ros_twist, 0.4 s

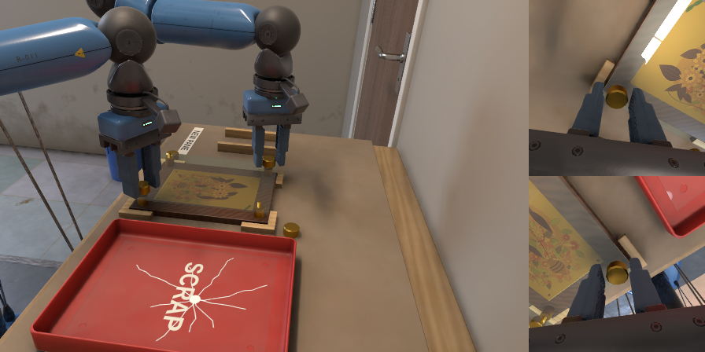R 382 -69 66, 0 0 -100, -46 -89 0, 32. L 570 68 66, 0 0 -100, -94 -34 0, 32. Base. Camera 622 -622 401, -8 88 -47, 99 11 5

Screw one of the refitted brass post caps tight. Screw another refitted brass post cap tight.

right_twist: {linear: {x: 0.000, y: -0.002, z: -0.001}, angular: {x: 0.00, y: 0.00, z: 0.98}}
right_gripper: {position: 0.015}
left_twist: {linear: {x: -0.001, y: 0.000, z: -0.001}, angular: {x: 0.00, y: 0.00, z: 0.98}}
left_gripper: {position: 0.015}
cmd_vel: {linear: {x: 0.000, y: 0.000}, angular: {z: 0.000}}
